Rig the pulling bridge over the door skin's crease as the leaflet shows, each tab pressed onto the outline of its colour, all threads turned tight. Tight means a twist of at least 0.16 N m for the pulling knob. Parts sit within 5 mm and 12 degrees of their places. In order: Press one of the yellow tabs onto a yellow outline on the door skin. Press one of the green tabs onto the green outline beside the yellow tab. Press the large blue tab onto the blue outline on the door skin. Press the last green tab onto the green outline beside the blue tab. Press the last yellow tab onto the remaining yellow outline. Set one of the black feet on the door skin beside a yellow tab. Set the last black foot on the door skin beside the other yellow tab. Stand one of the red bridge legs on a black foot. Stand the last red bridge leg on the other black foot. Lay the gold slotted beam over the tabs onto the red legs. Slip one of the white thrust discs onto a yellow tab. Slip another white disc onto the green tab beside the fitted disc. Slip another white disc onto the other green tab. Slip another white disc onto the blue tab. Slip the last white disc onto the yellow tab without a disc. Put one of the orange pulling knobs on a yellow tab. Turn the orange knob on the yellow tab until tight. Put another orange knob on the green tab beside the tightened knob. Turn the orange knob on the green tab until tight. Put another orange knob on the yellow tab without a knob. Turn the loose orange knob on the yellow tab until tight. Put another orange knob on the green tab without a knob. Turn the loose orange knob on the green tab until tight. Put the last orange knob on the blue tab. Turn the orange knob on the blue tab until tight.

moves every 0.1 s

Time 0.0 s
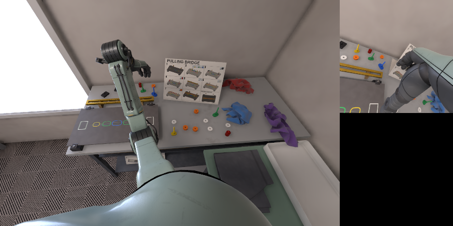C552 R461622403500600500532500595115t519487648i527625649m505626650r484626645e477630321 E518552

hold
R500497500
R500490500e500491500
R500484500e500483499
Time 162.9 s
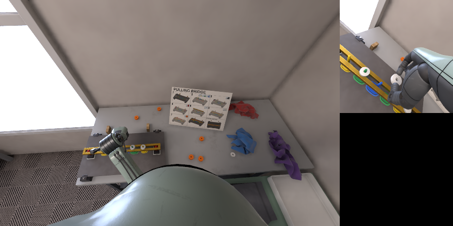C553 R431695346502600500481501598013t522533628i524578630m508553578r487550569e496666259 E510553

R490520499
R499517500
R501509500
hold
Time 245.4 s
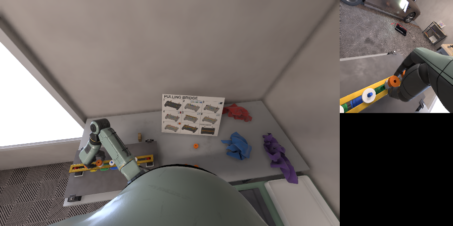C553 R401704321500600500428500431017t519530649i520580651m508553589r487548579e476657281 E510553

Rt502513497i502488497m500500496r500500497
Rt502521495i503482494r500500496
R501500500500508500500m500500496
R501500500500520500500t502520495i503482494m500500496r500500497
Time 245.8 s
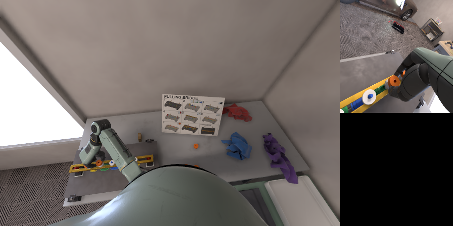C553 R401704320500600500422500438014t518532648i521578650m508553585r487548576e477658280 E510553

R501500500500529500500m500500496r500500497
R501500500500536500500m500500496r500500497
R501500500500539500500m500500496r500501497
R500500500501537501500t504519495r500501497
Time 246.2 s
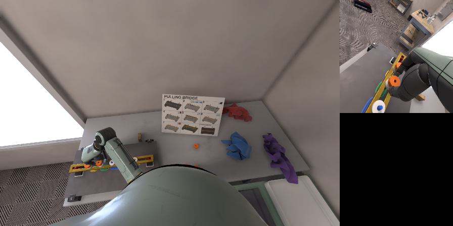C553 R401704321501600499401501488014t517533648i521578650m508553580r487549572e486663269 E510553

R500500500501534501500t505519495m500500497r500501497
R501500499501533500500m500501497r500501497
R501500499501532500500
R500500499501531500500
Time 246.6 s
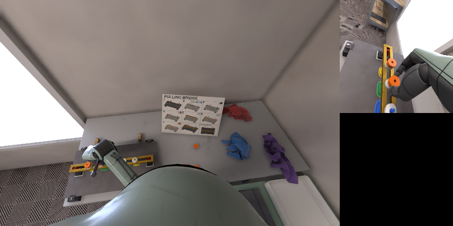C553 R402704321500600500407501537014t518533648i521578650m508554576r487550569e494666259 E510553

R500500499501530500500m500500499r500502499
R501500499501529500500
R500500499501529500500
R500500499501530500500
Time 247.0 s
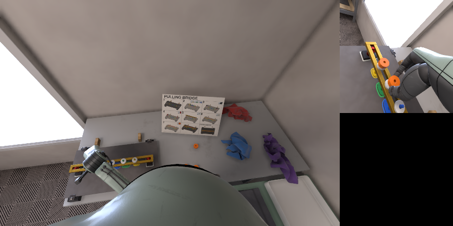C553 R402704321500600500433500575014t518533648i521579650m508554576r487552568e495667255 E510553

R500500499500530500500
R500500499500530500500
R500500499500532499500
R500500499500534499500
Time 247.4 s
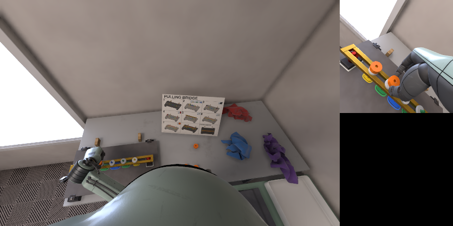C553 R402704320499600500476500597014t518533648i521579650m508554576r487552568e491666256 E510553

R500501499501535499500t505519495
R499500499500537499500
R499500499500540499500
R499500499500540499500t503513497i501487497
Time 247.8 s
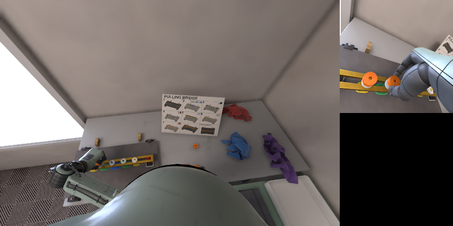C553 R402704320499600500527500596014t519533648i521579650m508554576r487552568e477663259 E510553

R499500499500532499500t501504499i500496499
R499500500499523498500t500499500i501500500
R500500500499513499500i501500500
Rt500499500i500501500
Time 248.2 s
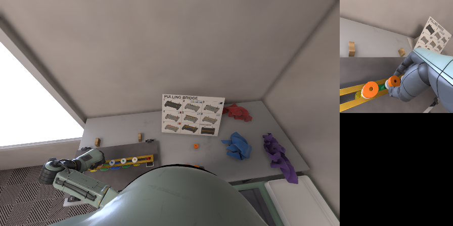C553 R402704320499600501560500580017t518532648i521581650m508554576r487552568e467659263 E510553

Rt500499500
Rt500497500i499503500
Rt501495500i500504500
Rt501497500i500503500m500500501r500500501
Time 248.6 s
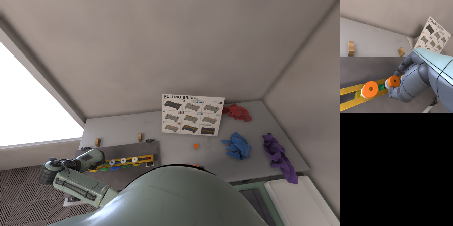C553 R402704320500600500560500580021t518529648i520583650m508554576r487552568e467659263 E510553

R500500500500499499500i500501500m500499506r500498505
R500500500500491499500i499500500m500498509r500497508
R500499500500480500500m500498509r500497508
R501500500500469501500m500500507r500499506
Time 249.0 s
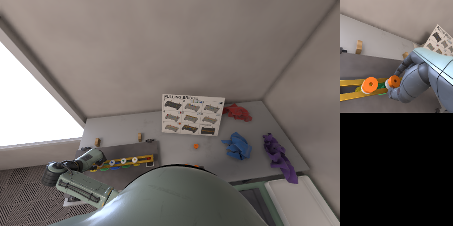C553 R402704320500600500541500591022t519527648i520585650m508551585r487549576e471660261 E510553

R501500500500462501500m500500503r500500504
R501500500500460501500m500500503
R501499500500462501500m500501502
R500500500501465501500
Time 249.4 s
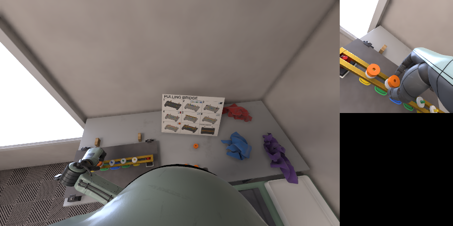C553 R402704320501600500483500599022t519527648i520585650m508552589r487549579e486665257 E510553

R499500500501466501500
R500500500500467501500
R500500501500469501500
R500500501500470501500
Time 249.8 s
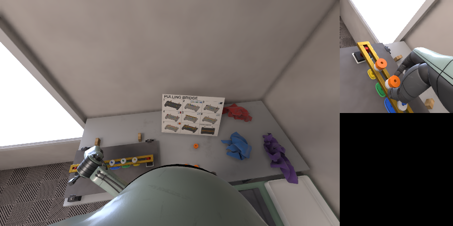C553 R402704321501600501443500582022t519527648i520585650m508553589r487549579e494667255 E510553

R500500500499470501500
R500500500499470501500
R500500500500471500500
R500500500500471500500
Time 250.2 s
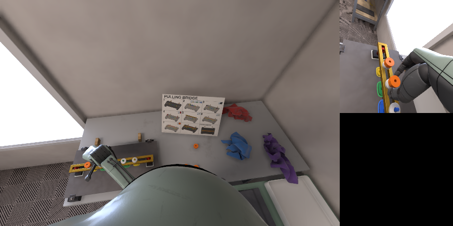C553 R402704320501600501409500542022t519527648i520585650m508553589r487549579e495667257 E510553

R500500501499469501500
R499499501499468501500
R499500501499467500500
R500500501500466499500
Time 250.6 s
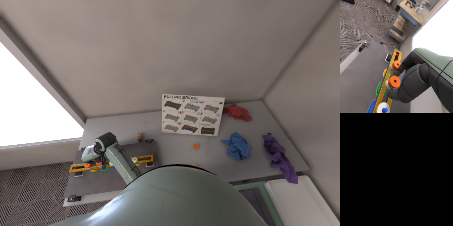C553 R401704321500600501400500493022t519527648i520585650m508553589r487549579e490665265 E510553

R500500500500463499500
R500499500499461500500
R500499501499464500500i500498500
R499500500499471499500t501504500i501494499m500500499
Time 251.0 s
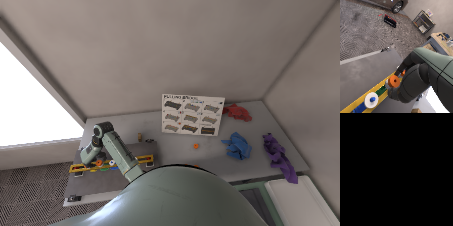C553 R401704321499600501419500441022t519527648i520584650m508553589r487549579e481660277 E510553

R499499500499481499500t500501500i500498500m500500501
R500499500t500504500i500496500
Rt500504500i500501500
hold
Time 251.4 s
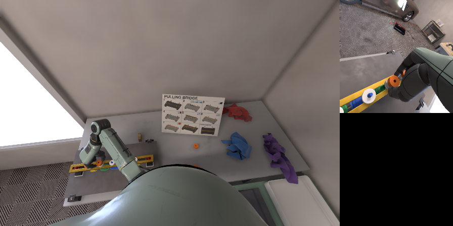C553 R401704321500600500426500432017t519531649i520582650m508553590r487549579e477658281 E510553

Rt501500500i500497500
Rt501507498i501490498m500500498r500500499
Rt502513497i502484496m500499496r500500496
Rt502516496i503483495
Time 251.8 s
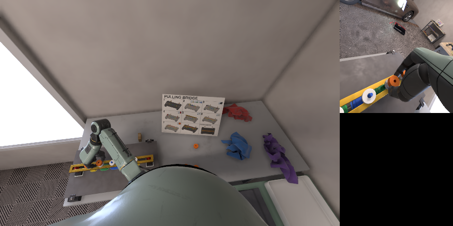C553 R401704321500600500426500432014t519532648i521579650m508552587r487549577e477658281 E510553

R501500500500506500500m500500496r500500497
R501500500500517500500t501516496i502484496m500500496r500500497
R501500500500527500500t502517495i502483495m500500496r500500497
R501500499500535500500t502518495i502482495m500500496r500500497
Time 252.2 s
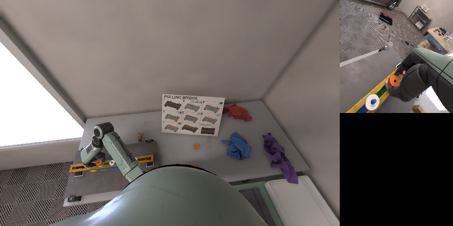C553 R401704321500600500409500458014t519533648i521579650m508552582r487549573e481661276 E510553

R501500499500539500500m500500496r500501497
R501500499501537500500m500500496r500501497
R500500499501534500500
R500500500501533501500m500501497r500501497
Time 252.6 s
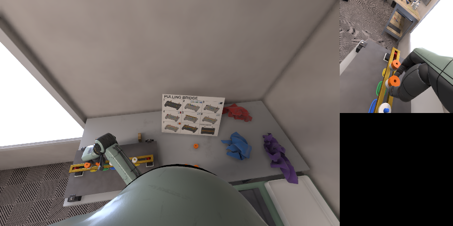C553 R401704321501600500400501506014t518533648i520579650m509552578r487550570e490665264 E510553

R501500499501532501500
R501500499501531500500
R500500499501531500500
R500500499501530500500
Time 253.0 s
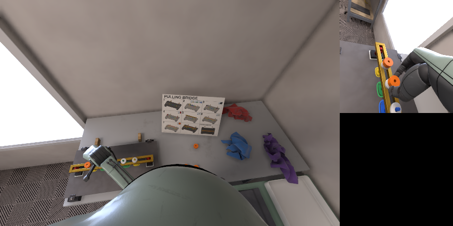C553 R402704321500600500418500557014t518533648i520579650m509553576r487551568e495667256 E510553

R500500499500530500500
R500500499500530500500
R500500499501530499500
R500500499501530499500t504517496m500501499r500501500
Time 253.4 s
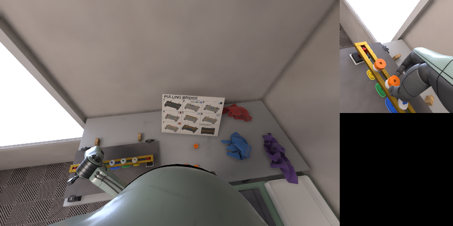C553 R402704320500600500452500588014t518533648i520579650m509553576r487551568e494667255 E510553

R500500499500532500500
R500500499500534500500
R499500499500535499500
R499500499500537499500
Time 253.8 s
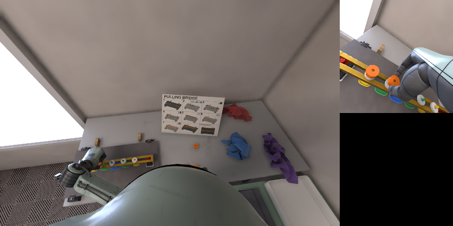C553 R402704320499600500503500600014t520533648i520579650m509554575r487552568e485665257 E510553

R499500499500539499500
R499500499500539499500t501513497i502486497
R499500499499533499500t501504499i501495499
R499500500499525499500t500499500i500500499
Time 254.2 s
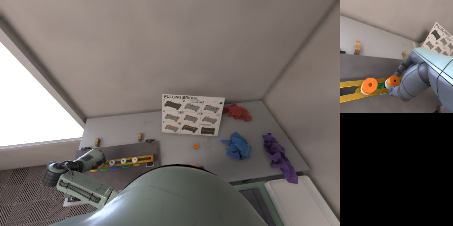C553 R402705320499600501553500585015t519533648i520580650m509554575r487552568e471660261 E510553

R499500500500513499500i500500499
R500500500500504499500t501499500i500501500
Rt501499500
Rt501497500i500502500
